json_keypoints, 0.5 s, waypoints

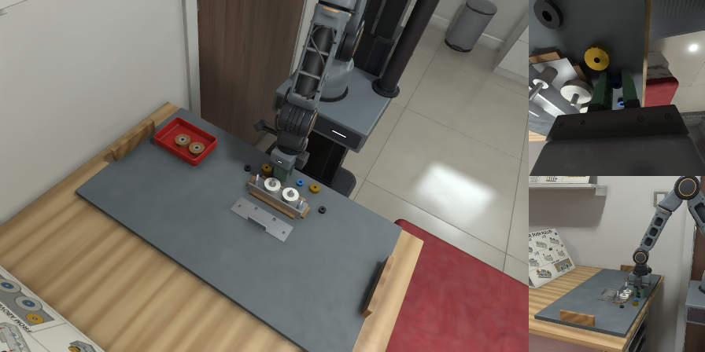R 397 59 30, 1 0 -100, -100 0 -1, 18. Camera 948 244 726, -57 -25 -78, -52 84 12
{"arm": {"points": [395.8, 58.8, 150.5, 415.9, 59.2, 30.6, 377.9, 59.2, 30.3]}}

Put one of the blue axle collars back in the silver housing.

{"arm": {"points": [396.8, 58.8, 158.8, 408.2, 59.1, 38.9, 387.8, 59.1, 38.7]}}
